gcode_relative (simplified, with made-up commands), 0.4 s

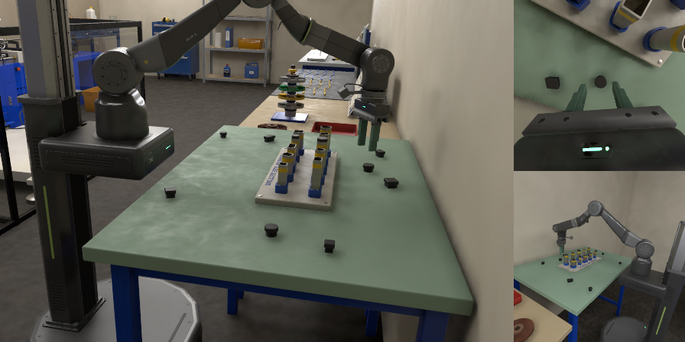R 748 87 82, -1 0 -100, -49 87 0, 48. Base. Camera 664 -1194 431, -16 93 -33, 98 18 3

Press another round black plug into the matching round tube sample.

G91 G1 X9.2 Y7.8 Z-29.9
